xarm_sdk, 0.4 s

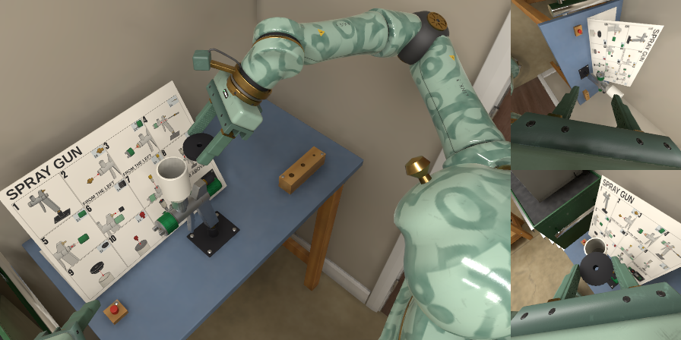R 538 -125 352, 42 49 -76, 75 -66 0, 57. L 476 195 325, 39 -66 -64, 59 -35 73, 60. Base. Camera 200 260 905, 32 -54 -78, -86 -51 0
right.set_servo_cartesian([537.7, -124.7, 352.5, -179.7, -40.1, 48.8])
right.set_gripper_position(437)
left.set_servo_cartesian([475.8, 195.5, 325.0, 131.5, 14.5, 43.3])
left.set_gripper_position(462)
base.move(0.0, 0.0, 0.0)

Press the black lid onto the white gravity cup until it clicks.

right.set_servo_cartesian([539.7, -122.9, 348.6, -179.8, -40.4, 48.8])
right.set_gripper_position(361)
left.set_servo_cartesian([475.5, 195.0, 325.4, 131.5, 14.5, 43.3])
base.move(0.0, 0.1, 0.0)
